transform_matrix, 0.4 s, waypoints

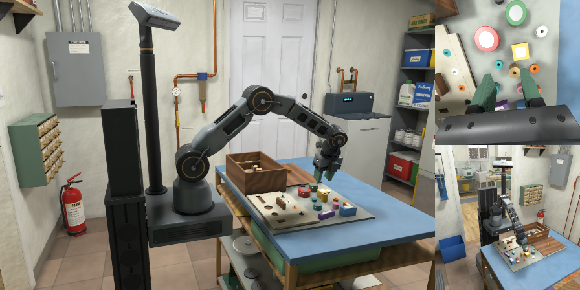R 598 5 118, 0 26 -96, 100 1 0, 41. Base. Camera -107 -965 561, 25 93 -26, 96 -26 -1
matrix: -0.005 1.000 -0.005 0.598 0.965 0.006 0.263 0.005 0.263 -0.003 -0.965 0.118; gripper: 0.041
base: 0.000 0.000 0.000

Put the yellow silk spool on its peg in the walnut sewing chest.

matrix: -0.005 1.000 -0.001 0.608 0.966 0.005 0.259 -0.014 0.259 0.000 -0.966 0.077
